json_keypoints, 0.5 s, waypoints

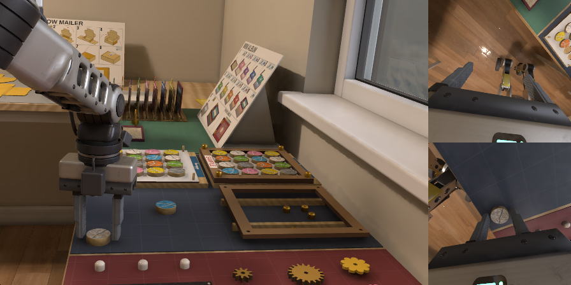R 232 -357 19, 0 0 -100, 77 -64 0, 45. L 324 240 249, 0 0 -100, 0 -100 0, 110. Base. Camera -91 -1027 384, 61 74 -27, 78 -62 7
{"right": {"points": [232.8, -356.5, 138.9, 207.3, -335.9, 18.9, 257.5, -377.4, 18.8]}, "left": {"points": [324.4, 239.6, 369.3, 324.5, 174.6, 249.3, 324.5, 304.6, 249.3]}, "base": [0.0, 0.0, 0.000]}

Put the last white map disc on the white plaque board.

{"right": {"points": [232.6, -356.5, 138.9, 214.4, -341.9, 18.9, 250.2, -371.5, 18.9]}, "left": {"points": [324.4, 239.7, 369.3, 324.4, 174.7, 249.3, 324.4, 304.7, 249.3]}, "base": [-0.1, 0.1, 0.000]}
